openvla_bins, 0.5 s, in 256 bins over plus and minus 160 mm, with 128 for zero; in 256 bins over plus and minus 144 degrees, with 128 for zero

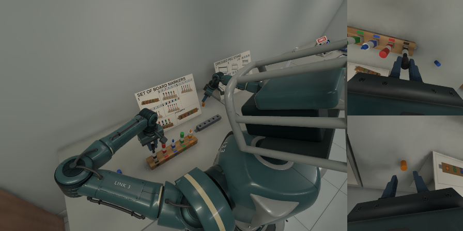R 233 -127 1168, -27 58 77, -45 63 -63, 42. L -103 154 767, 0 71 71, -83 39 -40, 20. Base. Camera 811, 0 -71 -71

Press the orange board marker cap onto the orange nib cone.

129 135 137 128 128 128 98 128 128 128 128 128 128 32 128 128 128
